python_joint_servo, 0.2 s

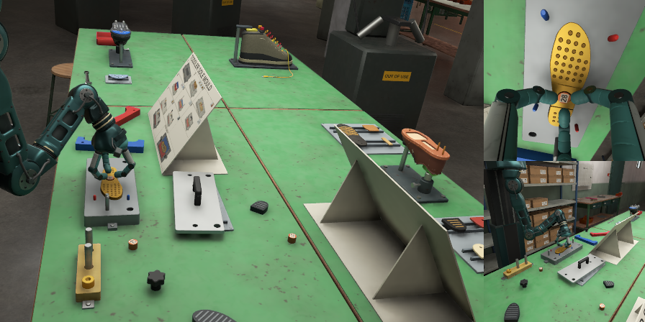R joints -49 5 124 -37 -106 -134, 341 199 48, 0 0 -100, -96 26 0, 24, tips 0 -20 136, 17 10 136, -17 10 136. Torso joints 709. Base. Camera 370 -1070 746, 24 86 -44, 97 -21 11
arm.servo_j([-0.848, 0.093, 2.173, -0.645, -1.846, -2.341])
arm.gripper.move(0.024)
arm.move_thumb(0.000, -0.020, 0.136)
arm.move_index(0.017, 0.010, 0.136)
arm.move_middle(-0.017, 0.010, 0.136)
torso.move(0.709)
base.move(0.000, 0.000, 0.000)

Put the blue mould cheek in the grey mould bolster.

arm.servo_j([-0.847, 0.123, 2.213, -0.658, -1.903, -2.386])
arm.gripper.move(0.023)
arm.move_middle(-0.016, 0.010, 0.136)
